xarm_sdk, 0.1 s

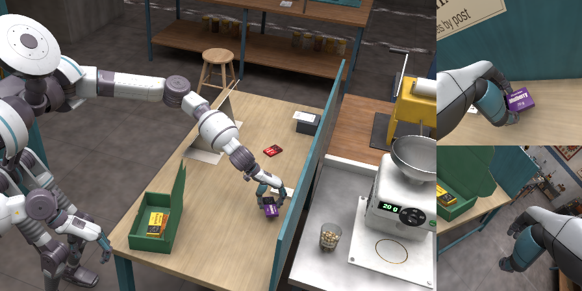R 558 -359 993, 6 -9 -99, 95 32 3, 64, tips 21 15 153, 30 100 155, 6 100 155. L 1013 264 838, 16 -15 -98, -88 -47 -7, 49, tips 22 -16 153, 30 -86 155, 6 -86 155. Base. Camera 1245 -1074 2135, -27 75 -60, 93 36 3
right.set_servo_cartesian([557.9, -359.2, 993.1, 178.4, 6.0, 108.5])
right.set_gripper_position(458)
right.move_thumb(21.4, 15.4, 153.1)
right.move_index(29.6, 99.8, 154.6)
right.move_middle(6.3, 100.0, 154.9)
left.set_servo_cartesian([1013.1, 264.2, 838.1, -175.9, -11.9, -62.8])
left.set_gripper_position(351)
left.move_thumb(21.7, -16.3, 153.2)
left.move_index(29.7, -85.8, 154.7)
left.move_middle(5.7, -86.0, 155.0)
base.move(0.0, 0.0, 0.0)

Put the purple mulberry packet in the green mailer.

right.set_servo_cartesian([558.3, -359.4, 993.0, 178.4, 6.0, 108.5])
right.set_gripper_position(456)
right.move_thumb(21.2, 15.1, 153.1)
right.move_index(29.5, 100.3, 154.4)
left.set_servo_cartesian([1013.1, 265.3, 839.2, -175.9, -11.8, -62.8])
left.set_gripper_position(247)
left.move_thumb(22.5, -33.4, 151.7)
left.move_index(29.6, -76.4, 152.7)
left.move_middle(5.8, -80.8, 153.5)
base.move(-0.1, 0.0, 0.0)
